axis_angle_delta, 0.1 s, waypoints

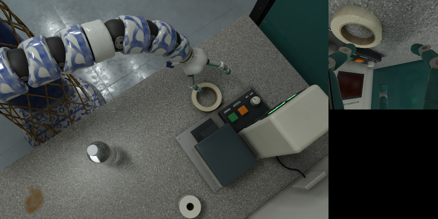R 530 672 99, 42 46 -78, -38 87 31, 113, tips 0 -65 147, 56 33 147, -56 33 147. Camera 715 348 939, -20 14 -97, 57 82 0

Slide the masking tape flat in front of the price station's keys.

position: 0.8 0.2 -0.6; rotation: 0.85 -0.41 0.35 2.3; gripper: 11.3; thumb: 0.0 0.0 0.0; index: 0.1 0.0 0.0; middle: 0.0 0.0 0.0
